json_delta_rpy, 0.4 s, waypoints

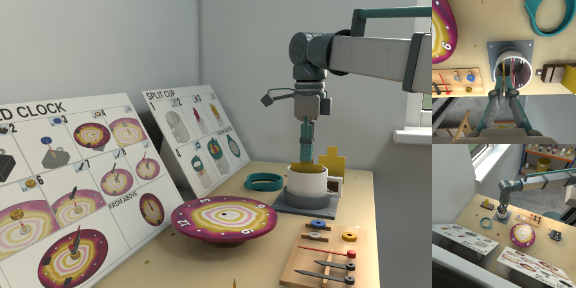R 626 553 127, 0 0 -100, 100 0 0, 2. Camera -163 440 312, 90 38 -20, 39 -92 -1

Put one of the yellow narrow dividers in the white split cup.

{"arm": {"position": {"x": 0.1, "y": 0.1, "z": -19.9}, "grip": 0.05}}
